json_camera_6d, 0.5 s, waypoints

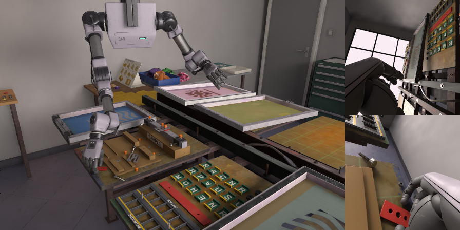R -334 248 1208, 1 93 36, -14 36 -92, 21, tips 15 21 108, 23 71 109, 5 43 74, -11 40 66, -27 37 59. L 253 -155 1450, 62 79 1, 13 -11 99, 96, tips 15 12 123, 26 -105 124, 5 -106 125, -16 -106 122, -40 -102 103. Base. Camera 668, 0 -93 -36
{"right": {"position": [-0.334, 0.248, 1.208], "rotation": [0.991, 0.041, -0.130, -0.136, 0.362, -0.922], "gripper": 0.021, "thumb": [0.015, 0.021, 0.108], "index": [0.023, 0.071, 0.109], "middle": [0.005, 0.043, 0.074], "ring": [-0.011, 0.040, 0.066], "little": [-0.027, 0.037, 0.059]}, "left": {"position": [0.253, -0.155, 1.450], "rotation": [-0.776, 0.608, 0.170, 0.129, -0.111, 0.985], "gripper": 0.096, "thumb": [0.015, 0.012, 0.123], "index": [0.026, -0.105, 0.124], "middle": [0.005, -0.106, 0.125], "ring": [-0.016, -0.106, 0.122], "little": [-0.040, -0.102, 0.103]}, "base": [0.000, 0.000, 0.000]}

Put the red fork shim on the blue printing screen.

{"right": {"position": [-0.334, 0.249, 1.210], "rotation": [0.991, 0.041, -0.130, -0.136, 0.364, -0.921], "gripper": 0.013, "thumb": [0.016, 0.026, 0.109], "index": [0.023, 0.065, 0.110], "middle": [0.005, 0.044, 0.073], "ring": [-0.011, 0.040, 0.066], "little": [-0.027, 0.038, 0.059]}, "left": {"position": [0.254, -0.155, 1.450], "rotation": [-0.776, 0.608, 0.170, 0.129, -0.111, 0.985], "gripper": 0.096, "thumb": [0.015, 0.012, 0.123], "index": [0.026, -0.105, 0.124], "middle": [0.005, -0.106, 0.125], "ring": [-0.016, -0.106, 0.122], "little": [-0.040, -0.102, 0.103]}, "base": [0.000, 0.000, 0.000]}
